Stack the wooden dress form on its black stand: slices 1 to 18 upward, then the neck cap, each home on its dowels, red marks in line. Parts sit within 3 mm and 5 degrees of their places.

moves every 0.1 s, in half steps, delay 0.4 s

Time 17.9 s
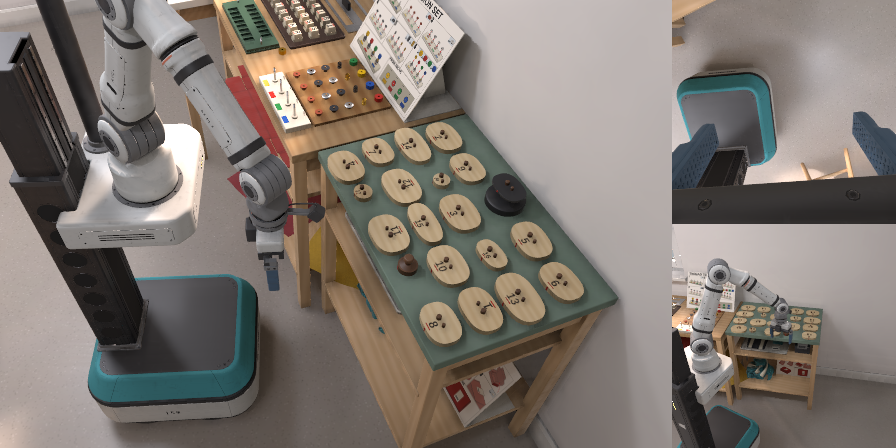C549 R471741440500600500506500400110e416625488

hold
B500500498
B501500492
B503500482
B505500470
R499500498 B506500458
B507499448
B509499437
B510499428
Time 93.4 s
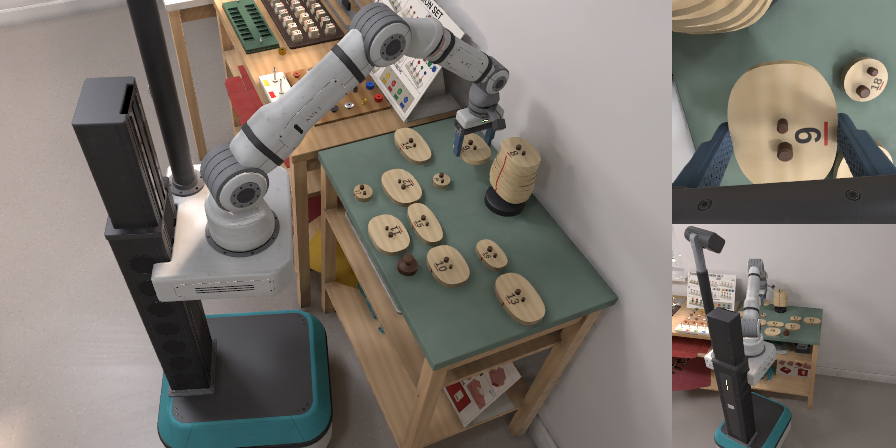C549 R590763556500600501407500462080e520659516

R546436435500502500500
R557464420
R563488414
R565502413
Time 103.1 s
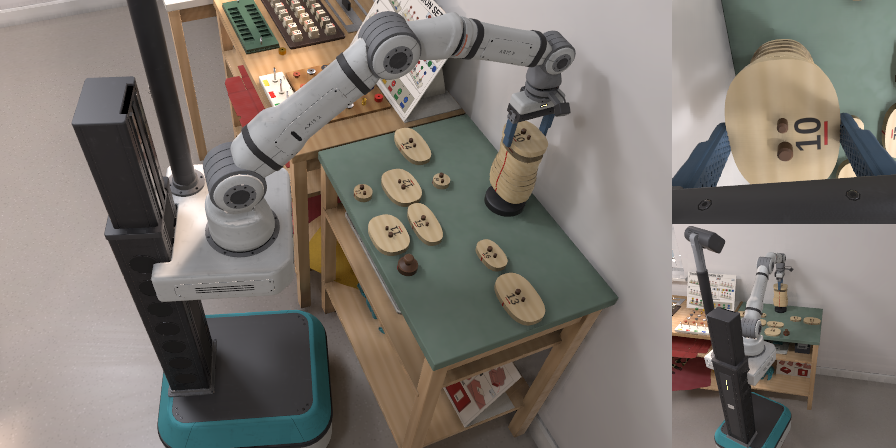C549 R611736528500600500407500464084e525656501

R500518500
R500516500
R500514500
R499512498
hold
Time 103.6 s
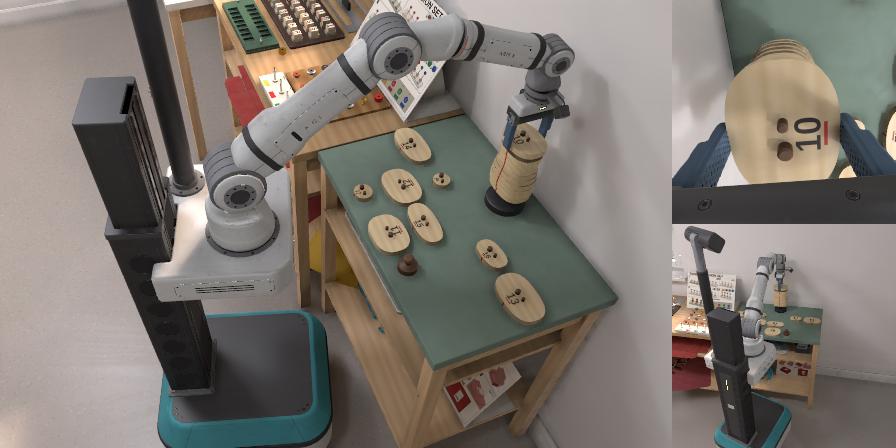C549 R611738528500600500407500463084e525657501

hold
hold
R500502500500500500513
hold
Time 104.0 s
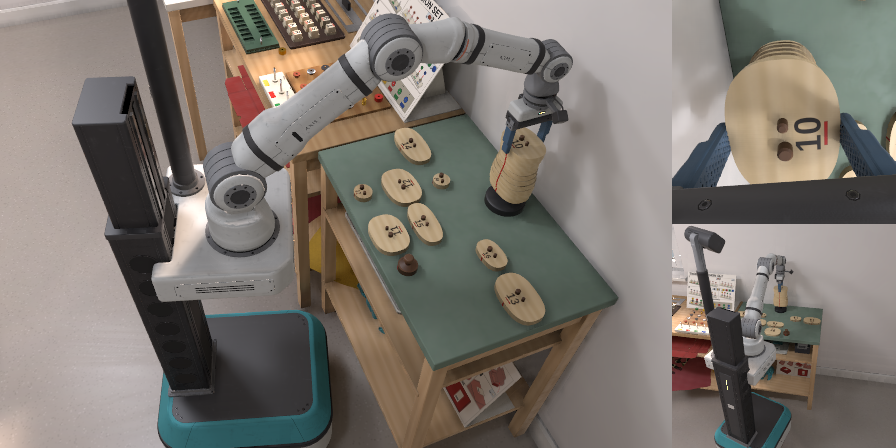C549 R611740528500600500407500463084e525657501

hold
hold
R500494500
R500480500
R496462499
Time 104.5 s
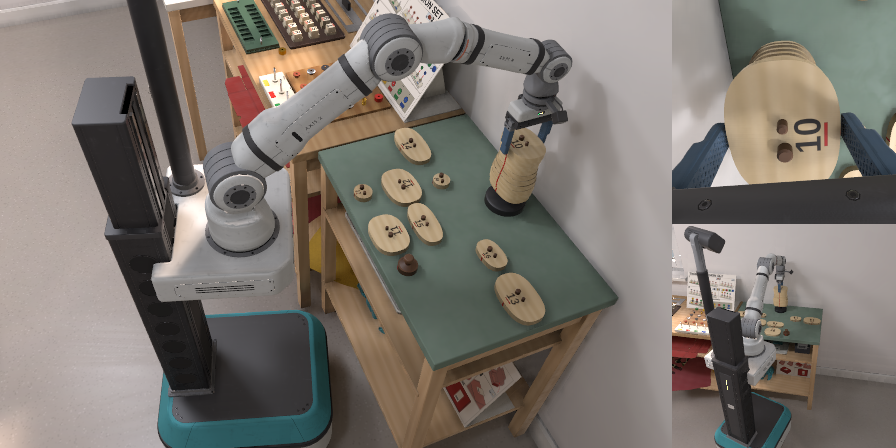C549 R611741528500600500407500463097e526658501

R473444491
R447440480
R423458469
R409486463
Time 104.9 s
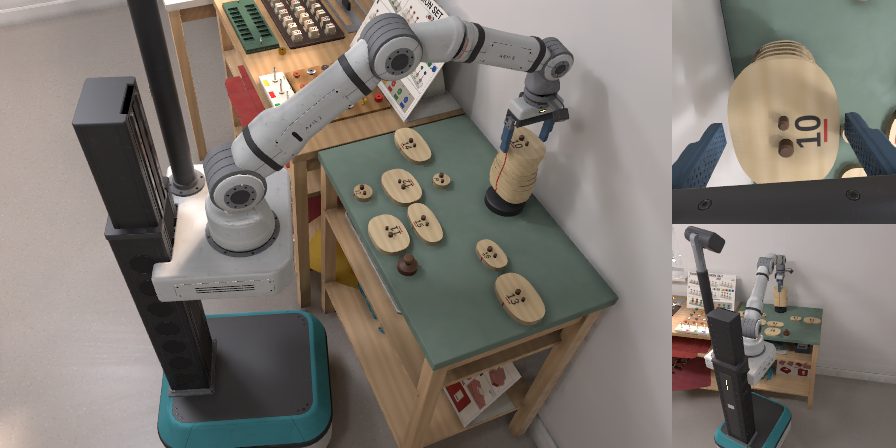C549 R611737527500600500407500463097e525656500

R404508462
R406522462
R411536464
R416548467
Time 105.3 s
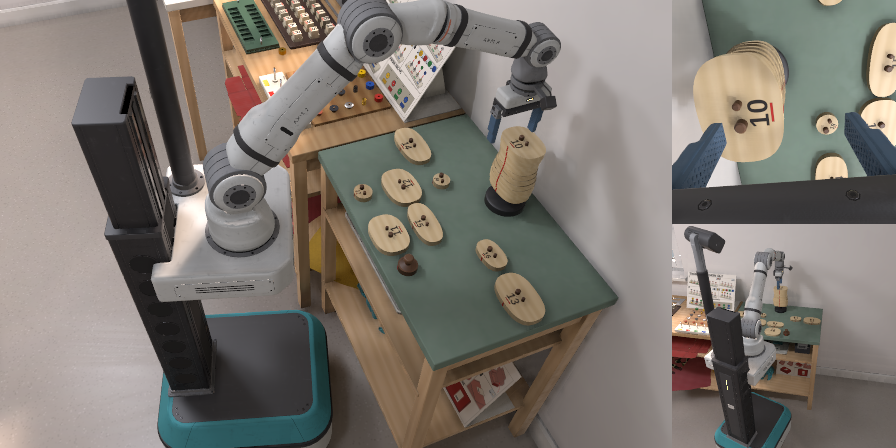C549 R596729522500600500407500463097e511642496

R421558468
R423564469
R426566471
R426568471
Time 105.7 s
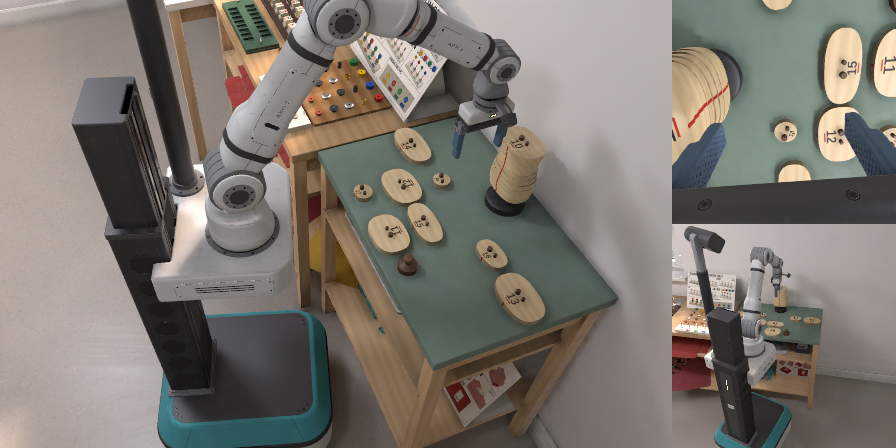C549 R576736514500600500407501463097e498632491

R426568471
R426566471
R426566471
R427568470
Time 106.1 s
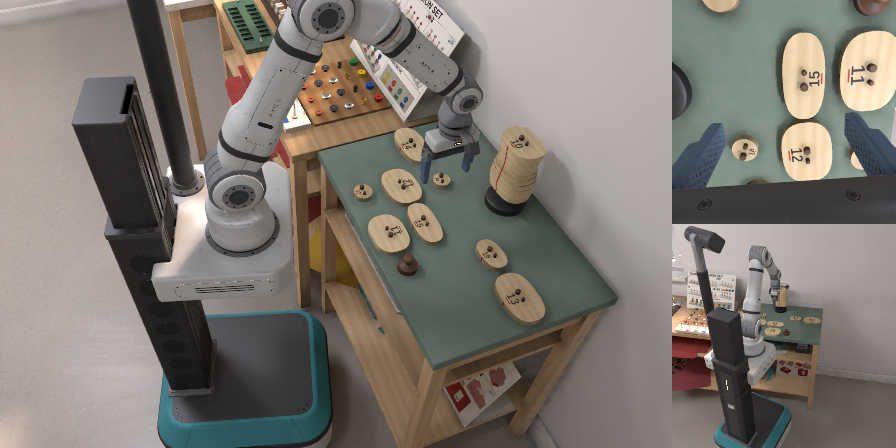C549 R560751507500600500407500463097e493629489

R430568472
R437566476
R458552485
R481534493
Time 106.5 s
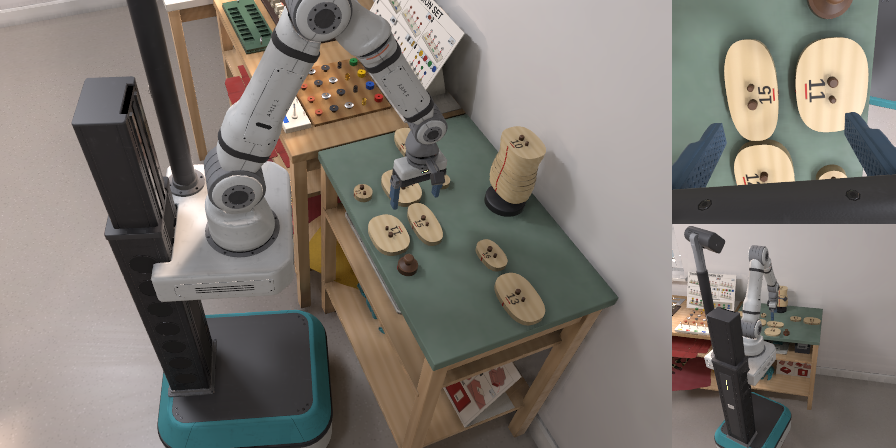C549 R543765501500600500407500463097e493629488

R495516497500502500500
hold
R500500500
hold
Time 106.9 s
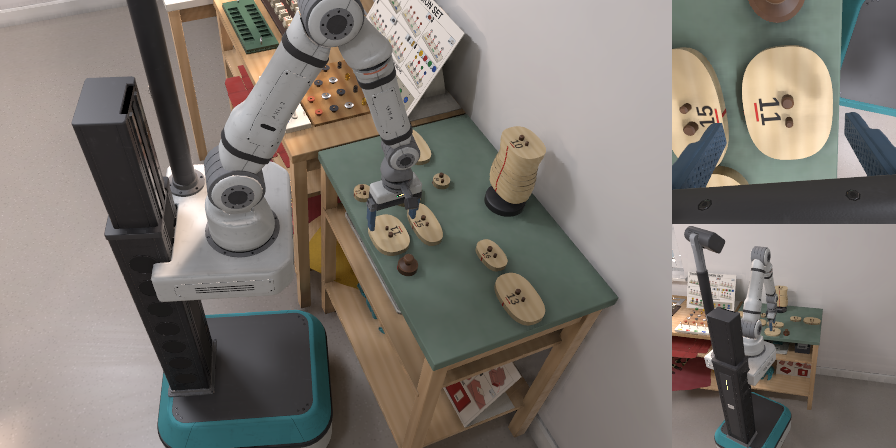C549 R534777497500600500407500463097e499632489

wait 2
R498520499
R498540499
R498544501
R500534500
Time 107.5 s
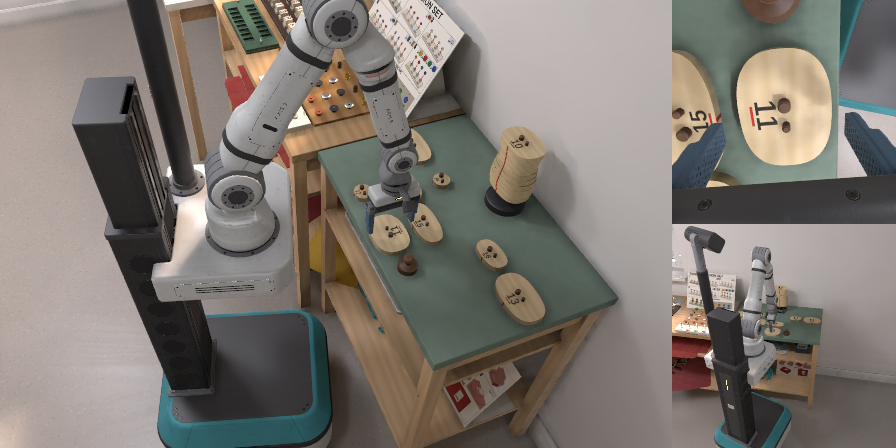C549 R534777497500600500407500464097e500633489

R500524500
R500516500
hold
hold
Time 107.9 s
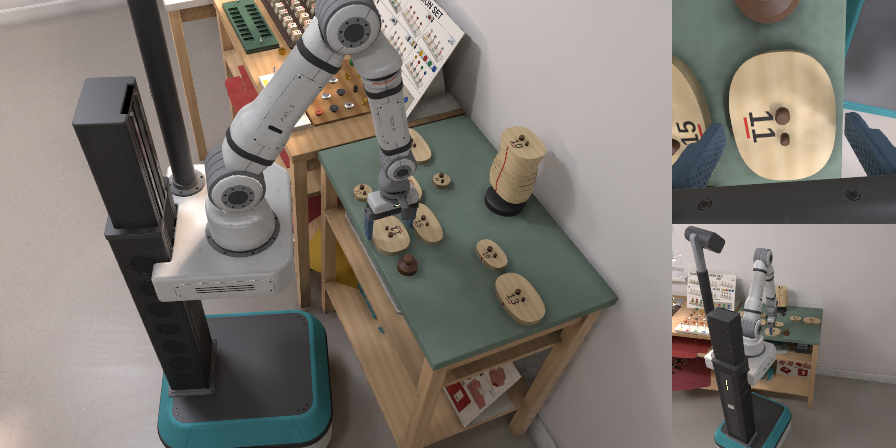C549 R534785497500600500407500464097e507638491

hold
R500500500500500500479
hold
hold
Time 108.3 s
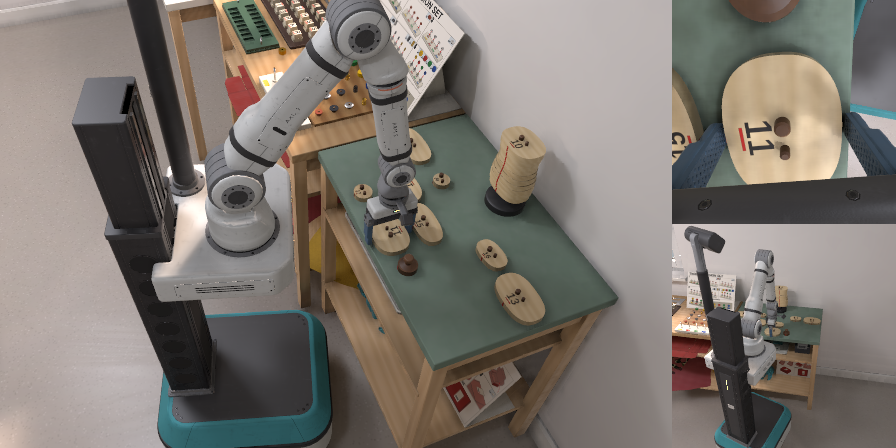C549 R534788497500600500407500464097e509639491

hold
hold
hold
R500490500
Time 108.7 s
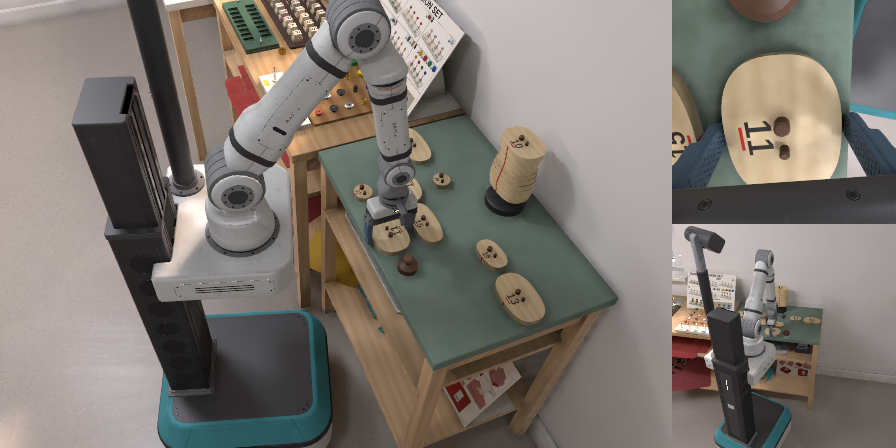C549 R534788497500600500407500464088e509640491

R500470500
R511446503500488500500
R532426512500470500500
R551418521500448500500
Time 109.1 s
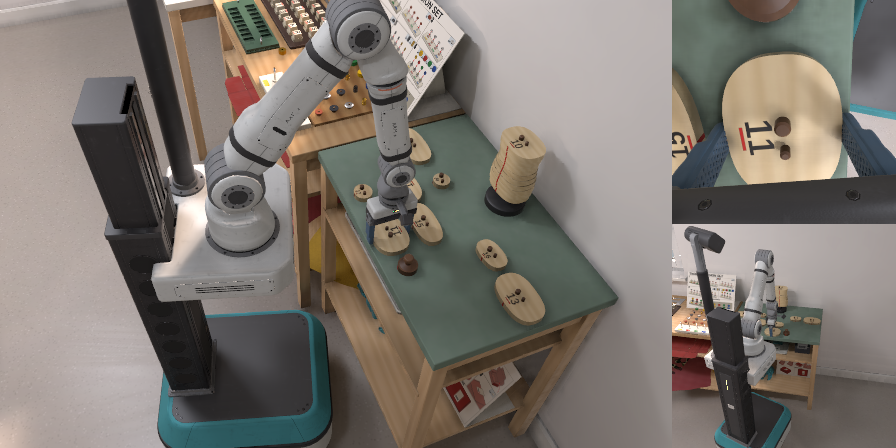C549 R534788497500600500407500464087e509639491

R563420526500424500500
R570424526498412501500
R572428528498408501500
R572430528500406500500
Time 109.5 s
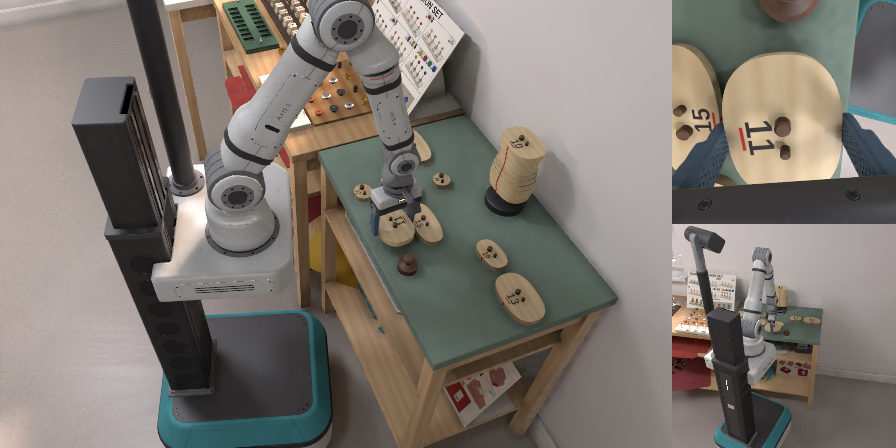C549 R538775498500600500414500450087e498632489

R572430528500406500500
R572428528500408500500
R573428530500408500500
R574430529500406500500
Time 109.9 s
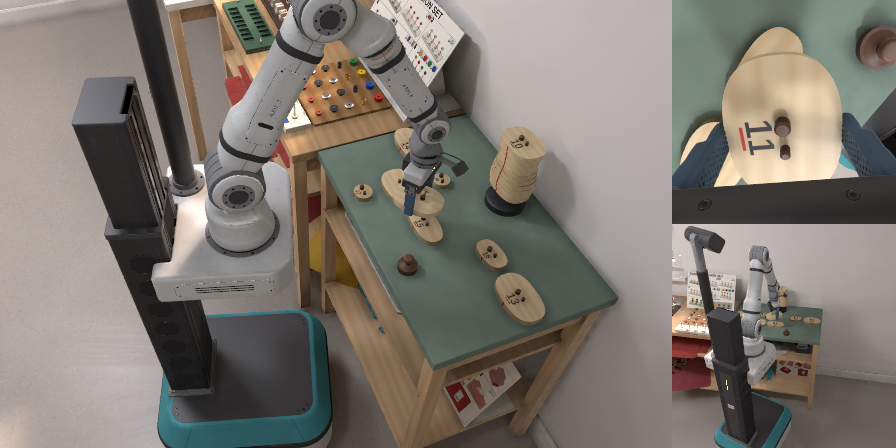C549 R553759505500600500463500407087e494630489

R574434529500406500500
R579440532500406500500
R584450533500406500500
R591464535500408500500
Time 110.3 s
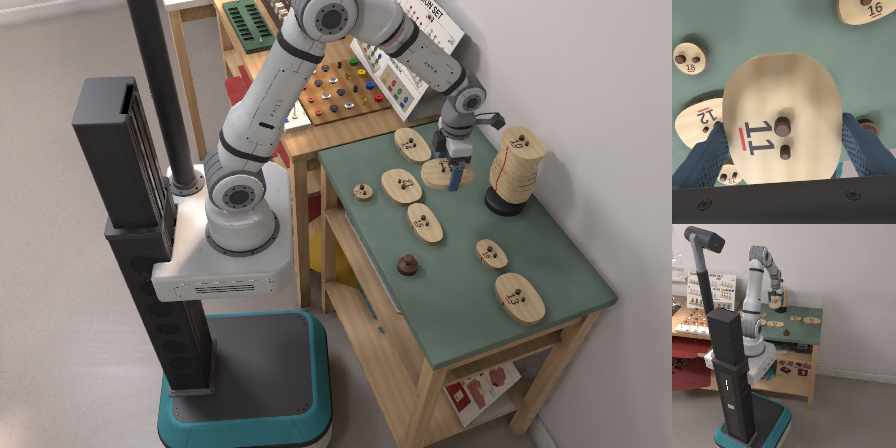C549 R569743511500600500532500405087e497631491

R595478536499408498500
R596490538501406498500
R593500536502406499500
R574510529500420500500
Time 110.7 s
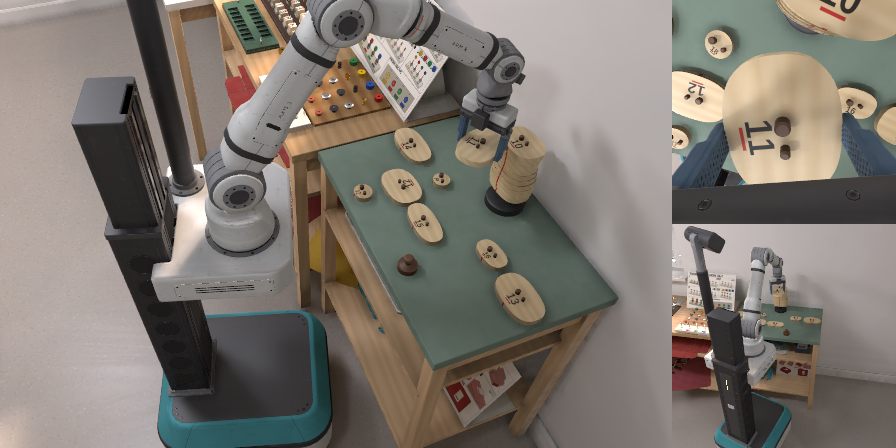C549 R587731518499600500586500449087e507638494

R544518517499442498500
R517514508501464498500
hold
hold
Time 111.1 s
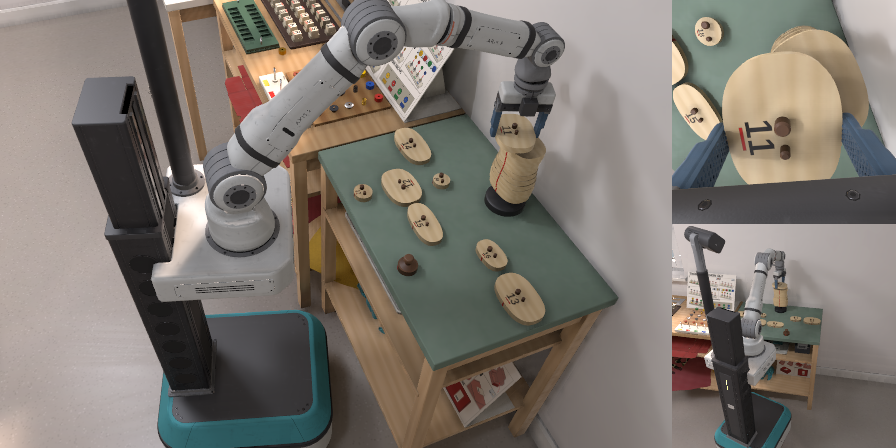C549 R607729526499600500599501515087e522653500

hold
R499506498
R499514498
R500518500
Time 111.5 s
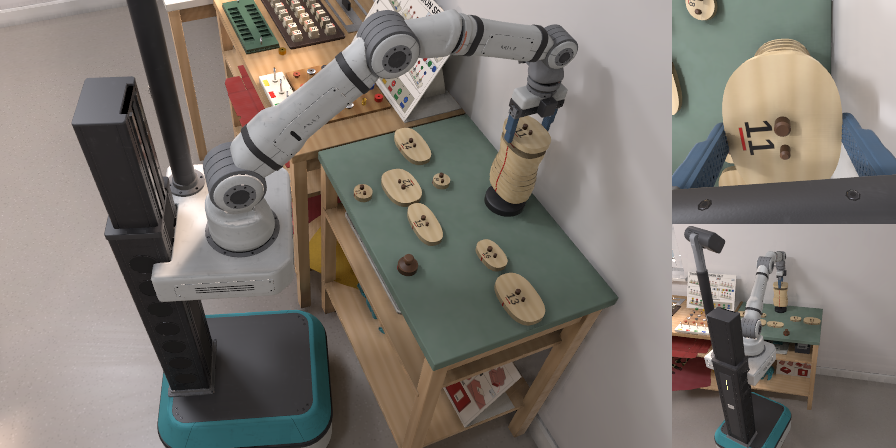C549 R611732527500600500593500537087e524656500

R500516500
R498514501
R500512500
R500506500
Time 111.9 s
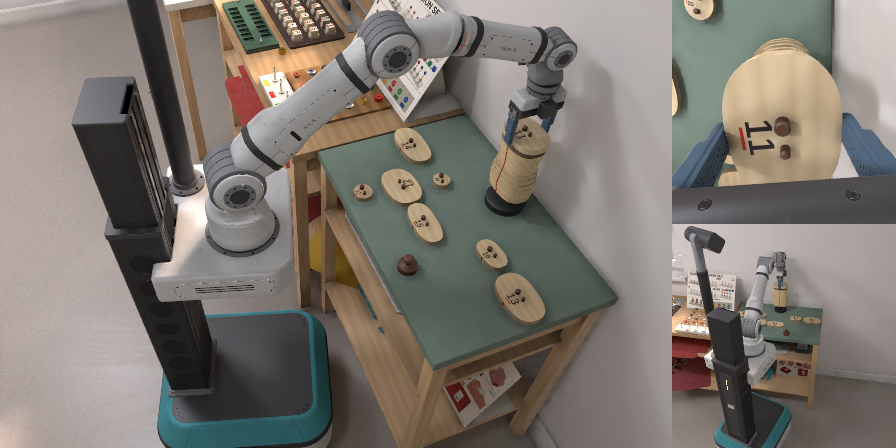C549 R611734527500600500593500537087e524656500

hold
hold
R500502500499500498511
hold
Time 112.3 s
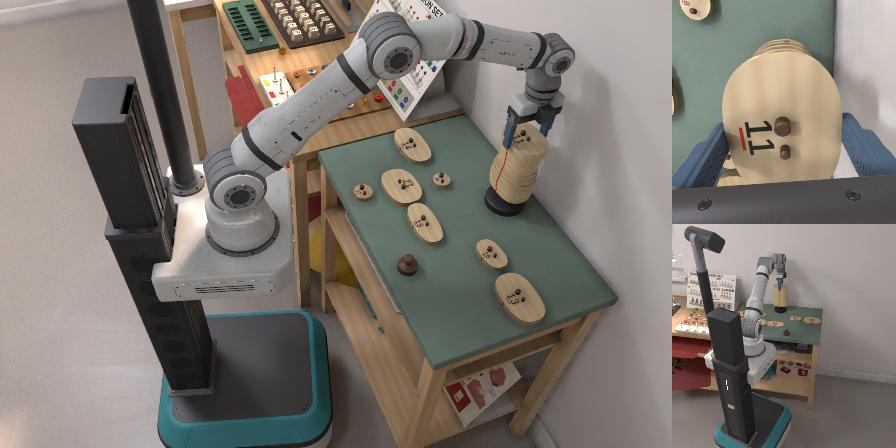C549 R611737527500600500593500537087e525657500

R500502500500500500500
hold
R500488500
R500470500
R482452503
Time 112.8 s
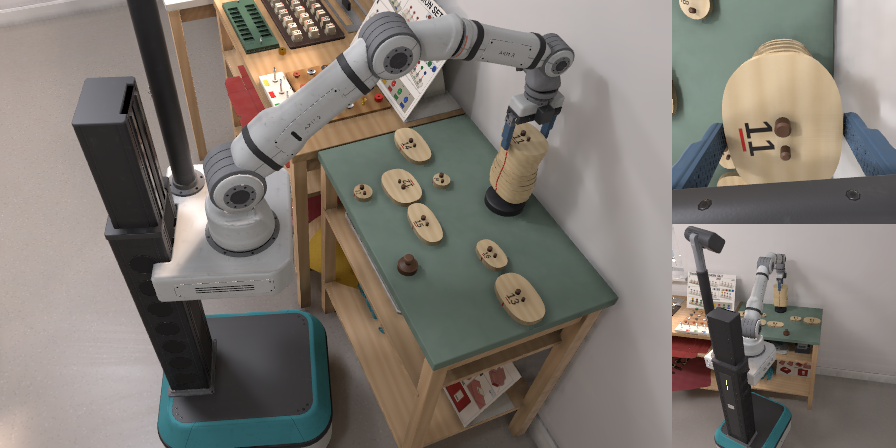C549 R611737527500600500593500537098e525657501

R454440506
R425448513
R402472515500498500500
R395498517
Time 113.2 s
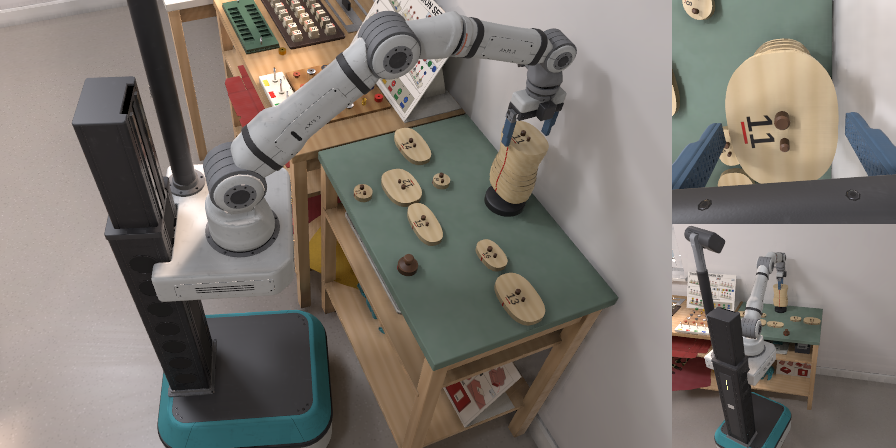C549 R610732527500600500593500537098e523654500

R395514517
R400534515
R411552514500498500500
R420568512
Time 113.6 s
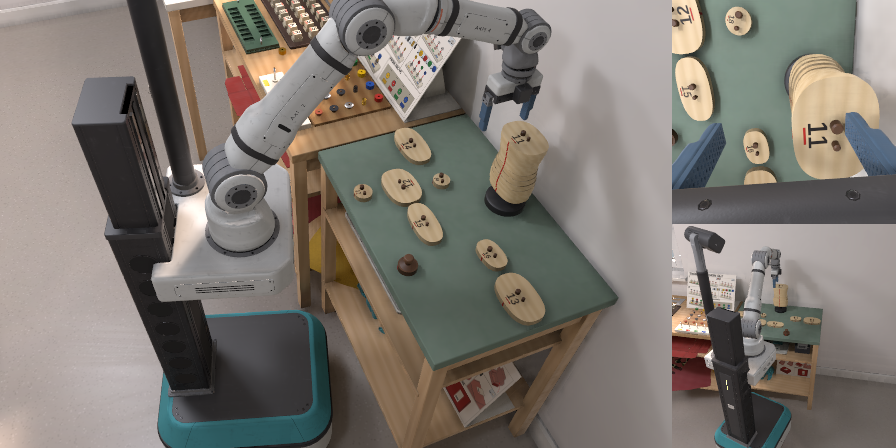C549 R591725530501600500593499537098e507640499

R430580511
R436588509501498502500
R439590511
R439590511
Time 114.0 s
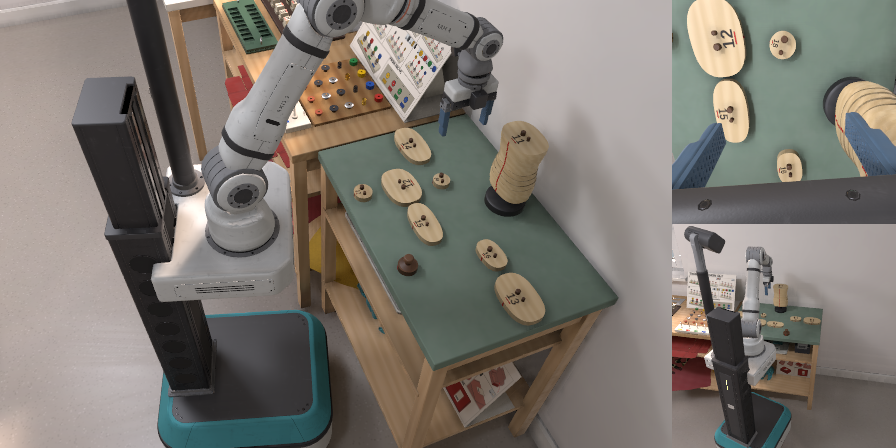C549 R571736533501600500592499538098e496633499

R438590509
R442588508500498500500
R444586509
R457574508
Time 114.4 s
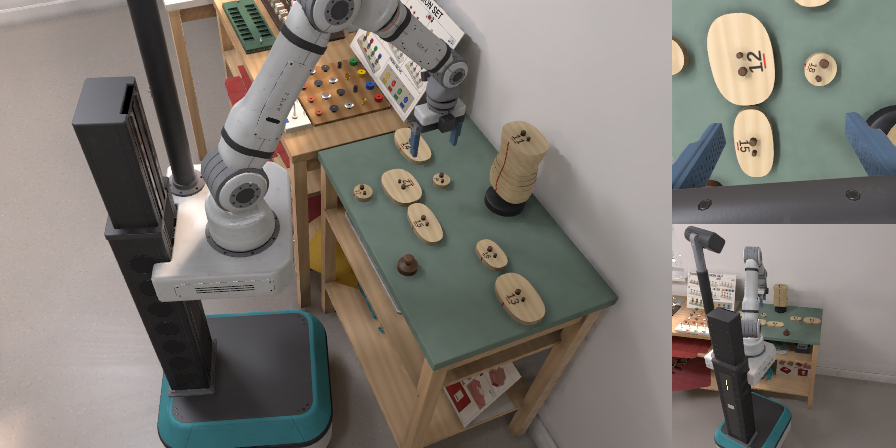C549 R557755536500600500592500539098e497634503

R476552504
R492528500
R498510499
hold
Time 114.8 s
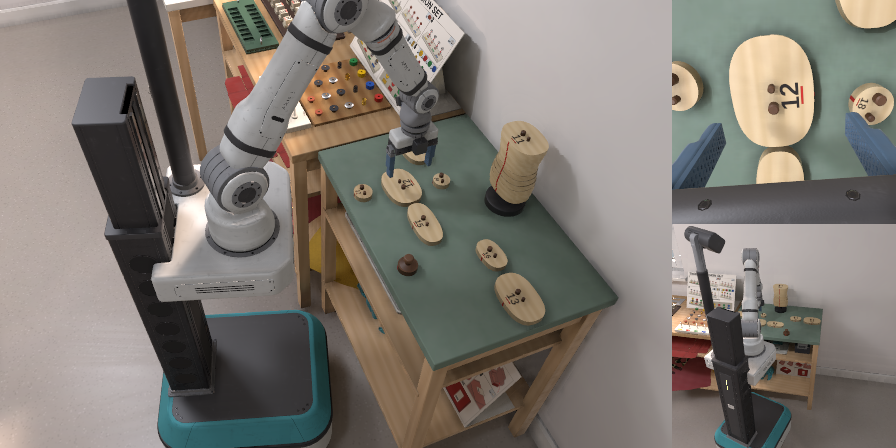C549 R545774537500600500592500540098e500638509

R500500500
hold
R500510500
R500530500
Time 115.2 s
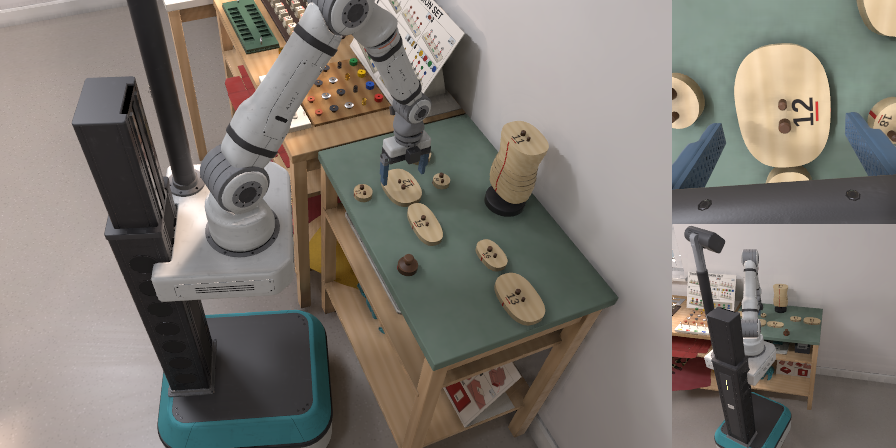C549 R544777537500600500592500540098e502640511

R500542500
R500540500
R500528500
R500520500
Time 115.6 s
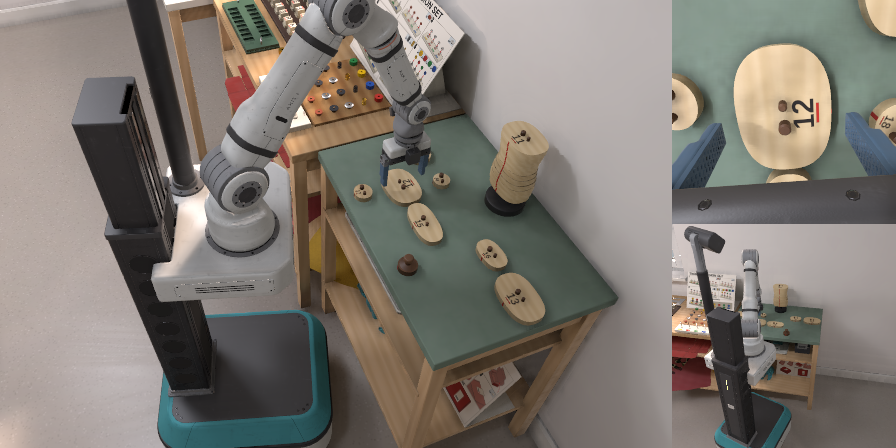C549 R544780537500600500592500540098e504642512

R500512500
hold
hold
R500500500500498500479
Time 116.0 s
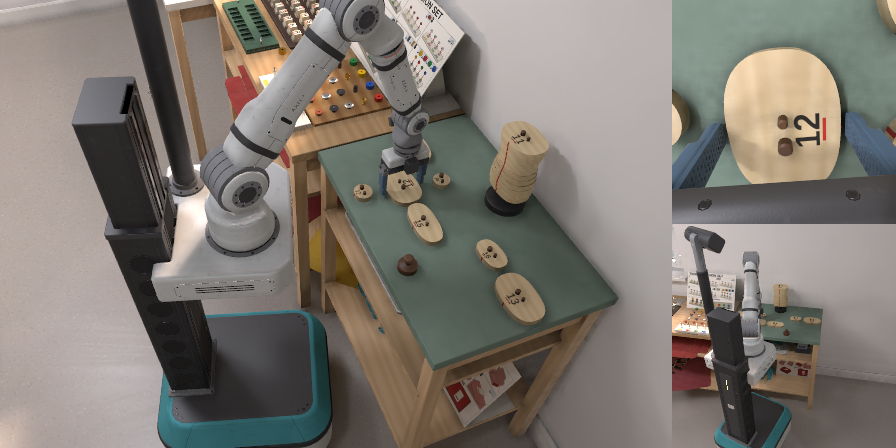C549 R544787537500600500592500540098e508646514

R500500500
hold
hold
hold
hold
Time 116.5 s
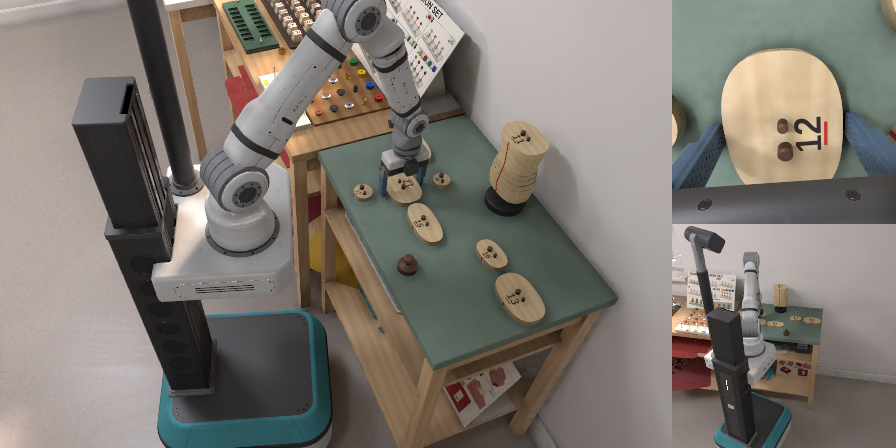C549 R544788537500600500591500540095e508647515

R500496500
R500480500
R502460499500504500500
R513434496500520500500
R528416494500540500500
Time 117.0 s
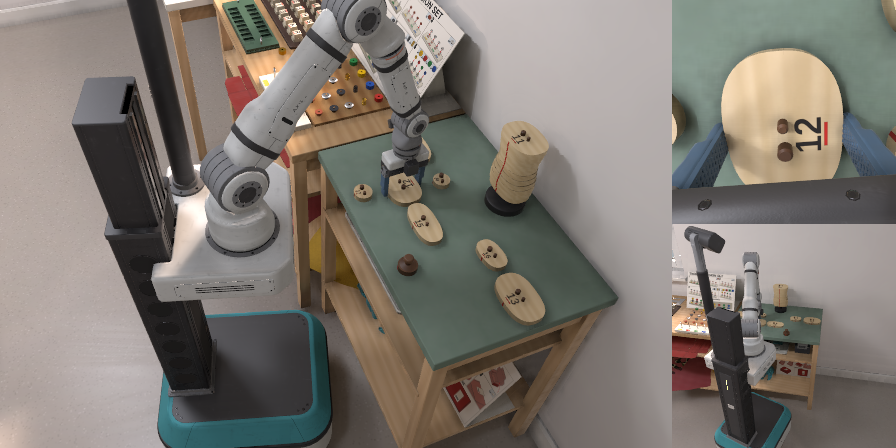C549 R544788537500600500591500540088e508646514

R540410493500566500500
R548414493501586502500
R552416492501592502500
R552416492500594500500
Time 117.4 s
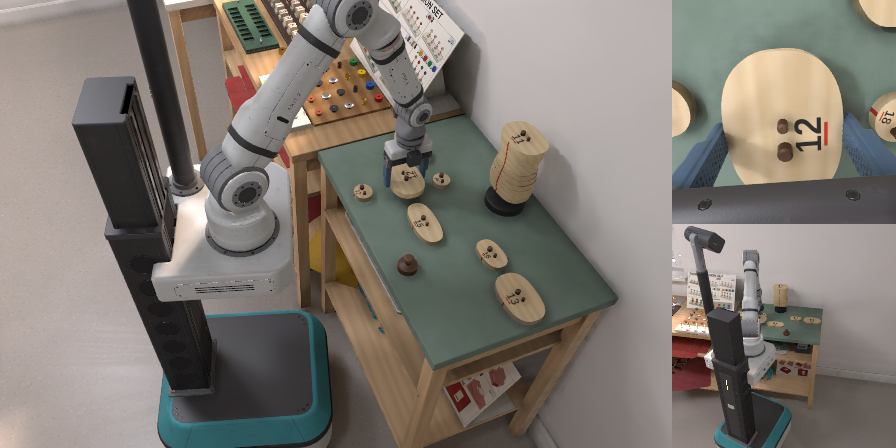C549 R547775537501600500597499526088e502640509

R552414492499594498500
R552416492500594500500
R554416491500594500500
R556418491500594500500
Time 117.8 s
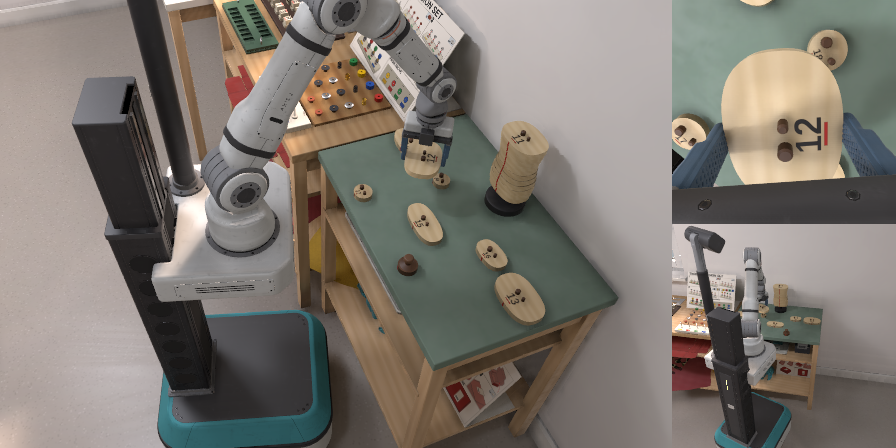C549 R558756535500600500592500460088e498635503

R562424491500594500500
R570434489500594500500
R580450488500594500500
R589464486500594500500
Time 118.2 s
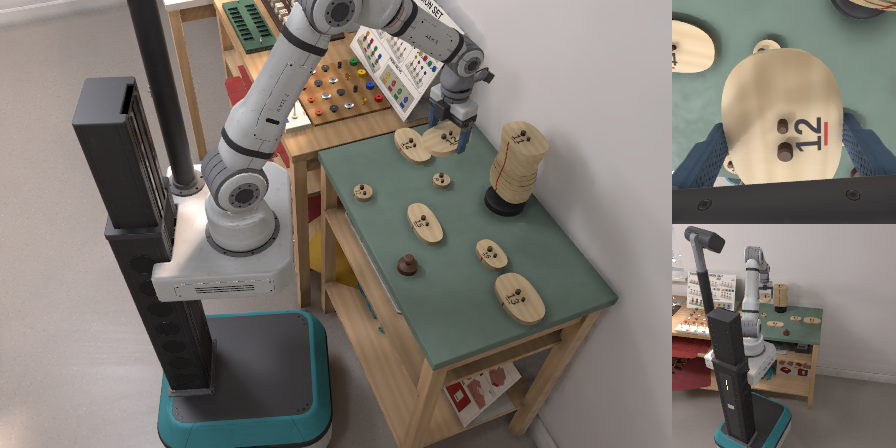C549 R570738533500600500543500410088e497633499

R594480486500594500500
R596492486499594498500
R594500486499594498500
R587506486501590498500
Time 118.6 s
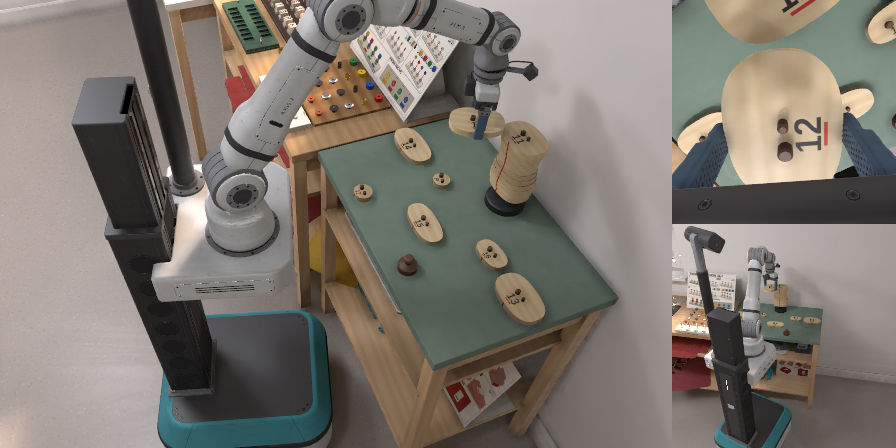C549 R587726531500600500474500403088e505638499

R559514490501572498500
R528516494500548500500
R508508500500524500500
hold
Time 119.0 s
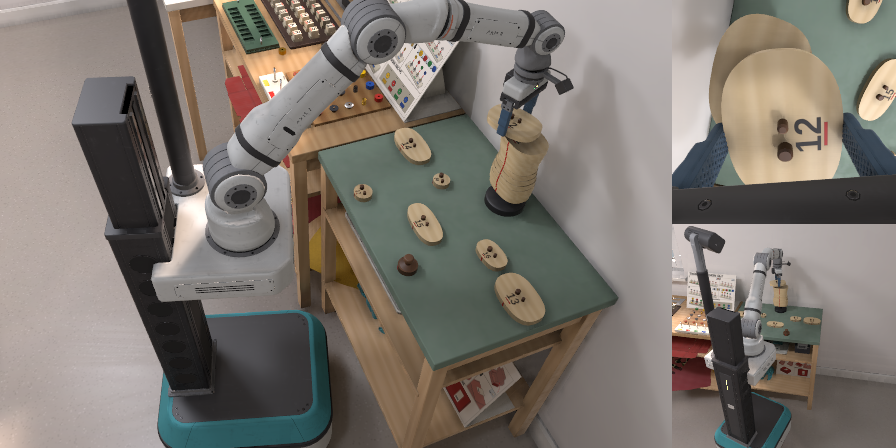C549 R607726528499600500418499443088e520651500

hold
hold
R498506501
R498514501
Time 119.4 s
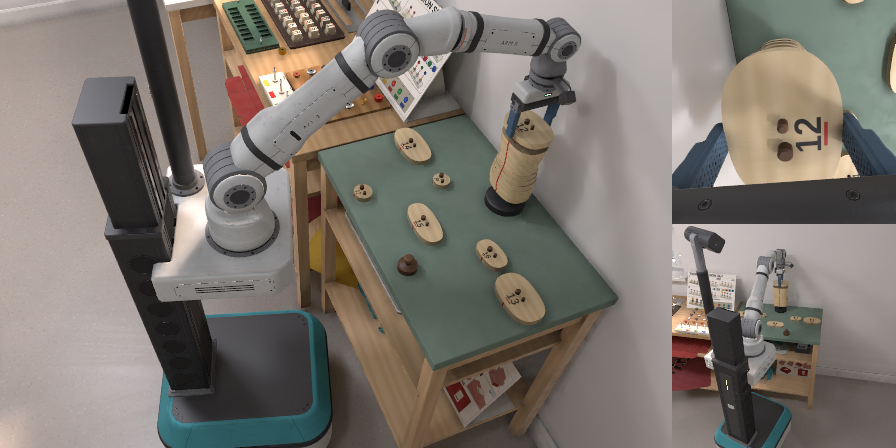C549 R611728527499600500407499463088e524655500

R500518500
R500516500
R500514500
R498512501499498498500
hold
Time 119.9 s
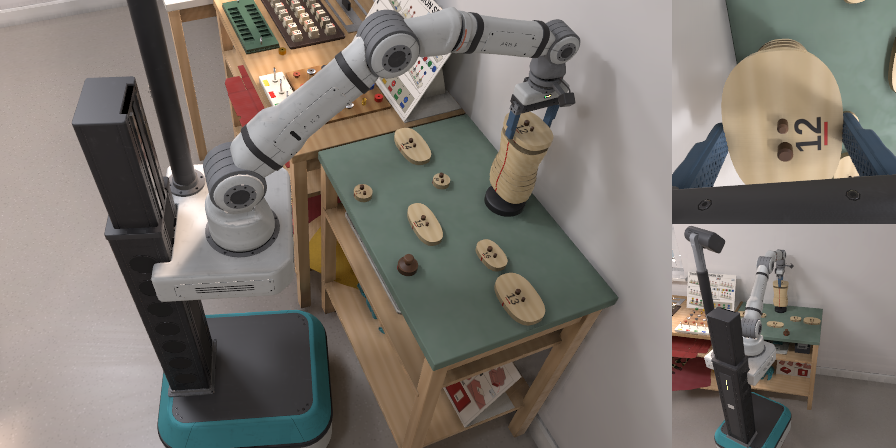C549 R611730527500600500407500463088e524656500

R500502500500500500500
hold
hold
R500502500499500498510
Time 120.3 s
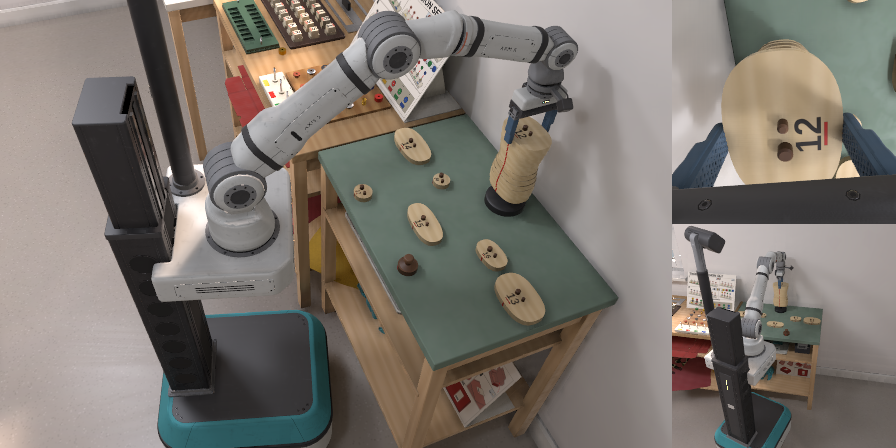C549 R611733527500600500407500462088e524656500

R500502500499500498508
hold
hold
R500496500
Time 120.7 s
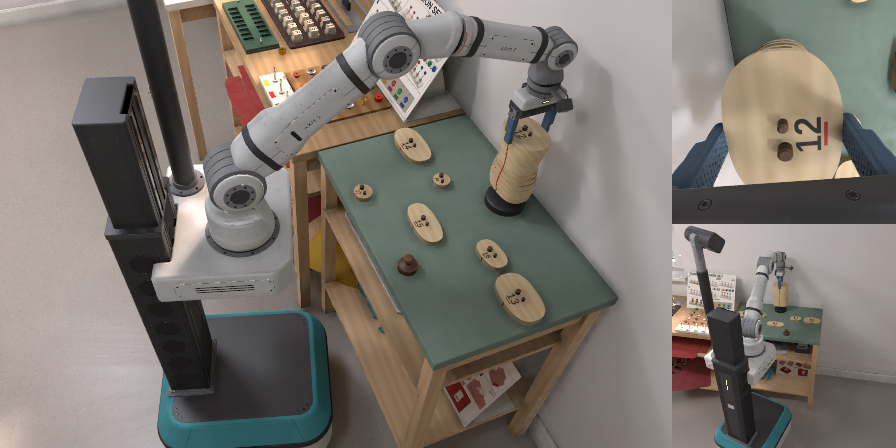C549 R611733527500600500407500463088e524656500

R500478500
R498460492
R494456456
R494464419
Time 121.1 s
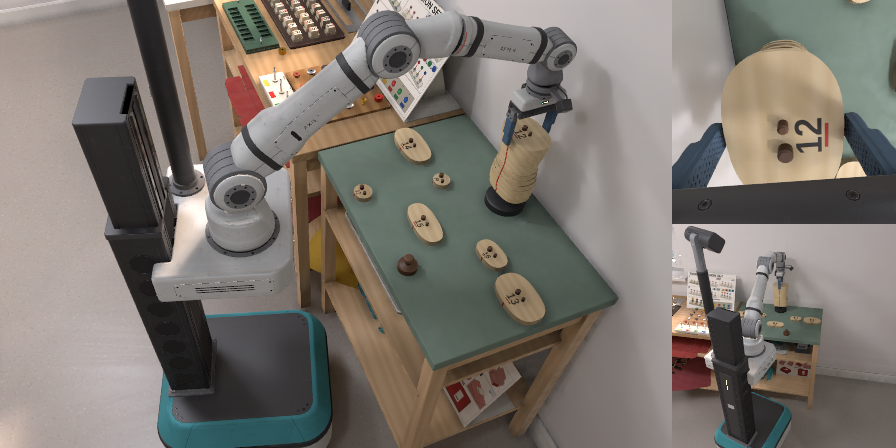C549 R611733527500600500407500463096e524656500

R494486396
R491508393
R492530396
R491546401
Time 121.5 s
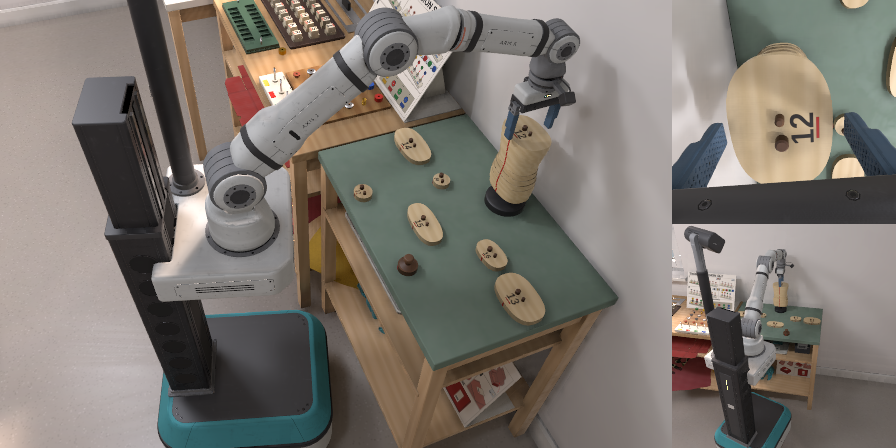C549 R611726521501600500407500462096e521651496

R493560408
R494570417
R495576421500502500500
R495578421
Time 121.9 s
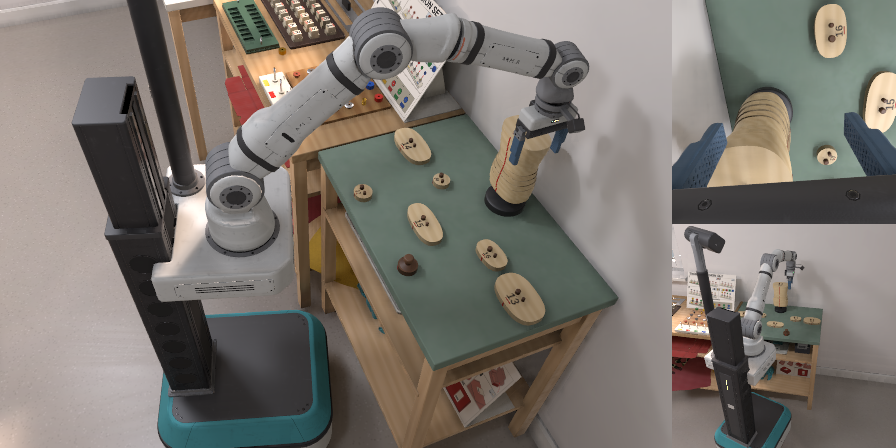C549 R609729499500600500407500463096e520647485

R493578421
R493578421
R493576423
R495578422
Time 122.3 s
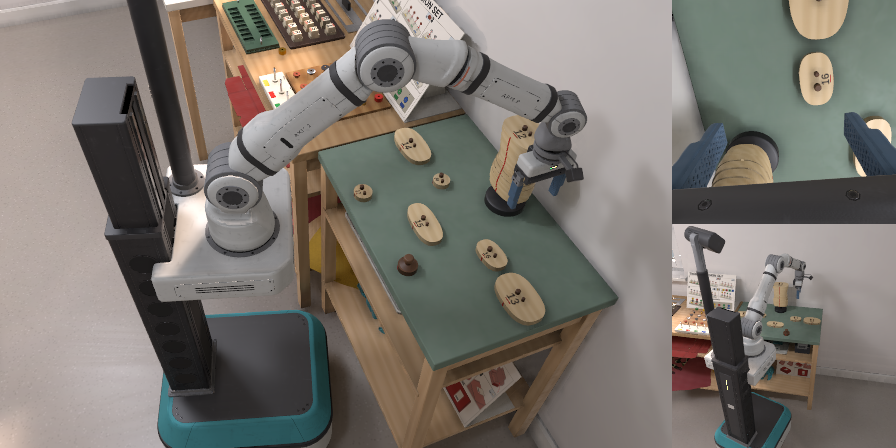C549 R608745480500600500407500463096e523650478

R494578425
R494574433
R496556457
R499536480
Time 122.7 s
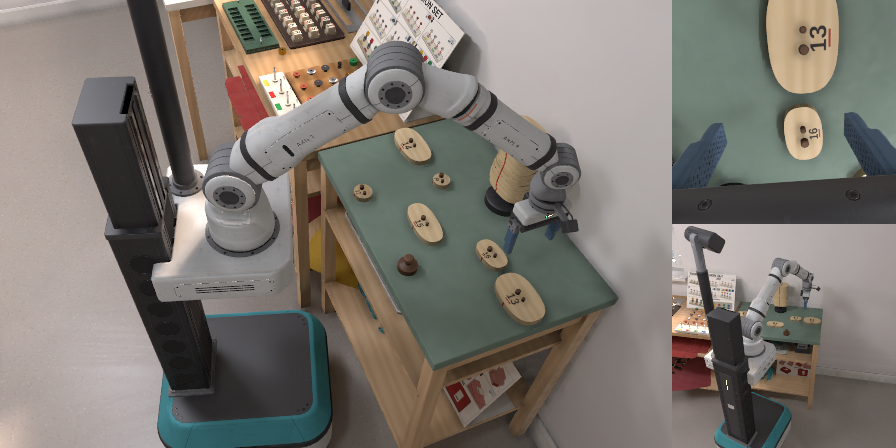C549 R606762463500600500407500463096e528656469

R498518494
hold
hold
hold
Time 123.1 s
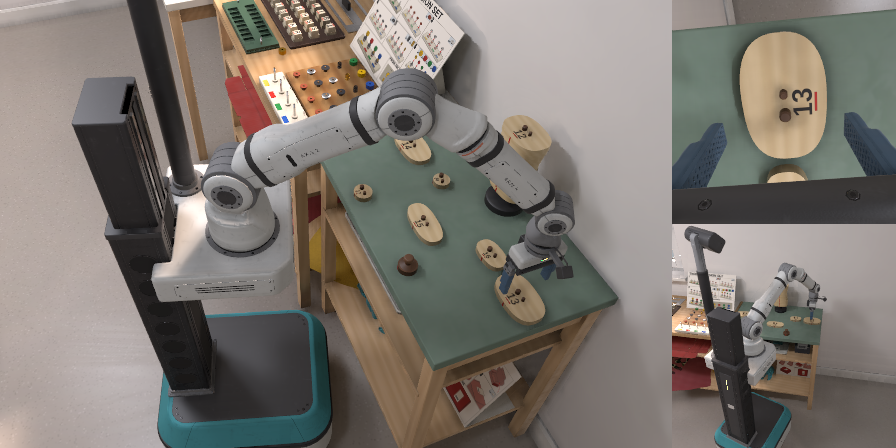C549 R606776452500600501407500463096e532663463

hold
R502520501500500500497
R502540501500500500497
R500546500
R500534500
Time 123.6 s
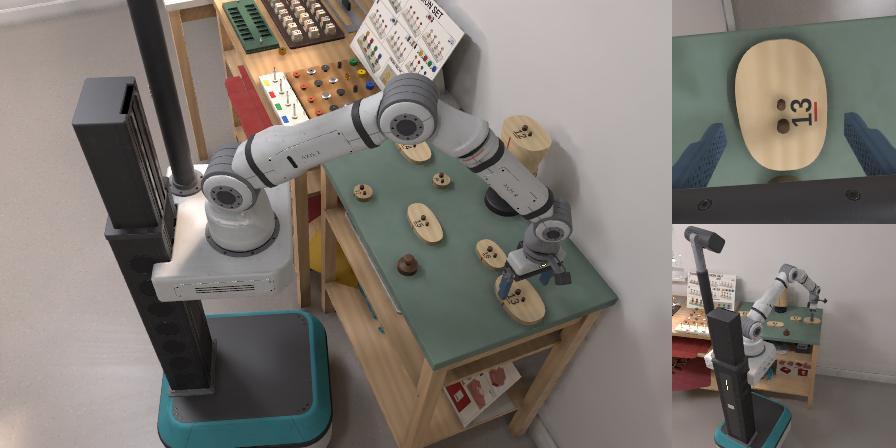C549 R605778451500600500407500463096e532663463

R498524501
R500516500
hold
hold
